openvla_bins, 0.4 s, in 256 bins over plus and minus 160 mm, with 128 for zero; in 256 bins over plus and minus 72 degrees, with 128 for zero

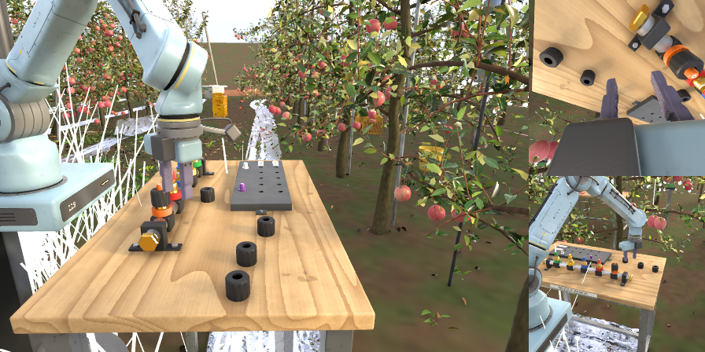R -130 24 543, 0 95 30, -75 -20 63, 43. Camera 1155, 0 -95 -30

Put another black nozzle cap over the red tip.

156 144 107 127 64 108 153
